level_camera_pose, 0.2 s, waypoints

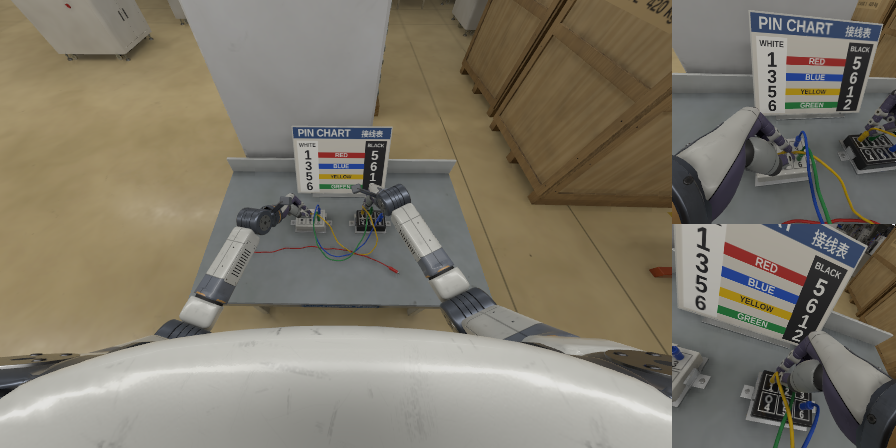R 107 662 492, -28 96 5, 18 0 98, 0, tips 14 41 126, 17 54 126, 7 44 66, -10 42 58, -21 41 53. L -100 648 456, 65 76 11, 16 0 -99, 0, tips 15 -34 125, 17 -49 125, 7 -44 68, -10 -42 60, -21 -40 54. Base. Head 0 58. Camera 750, 0 85 53, 100 0 0
R527665373472596505518500598000t500500500i500500500m500500500r500500500l500500500 L475662364565576511516500401000t500500500i500500500m500500500r500500500l500500500 B500500500 E500500

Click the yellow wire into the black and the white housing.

R527668373473596504519501598000t502507498i501491497m500500502r500499501l500500502 Lt501492498i501505498 E499500
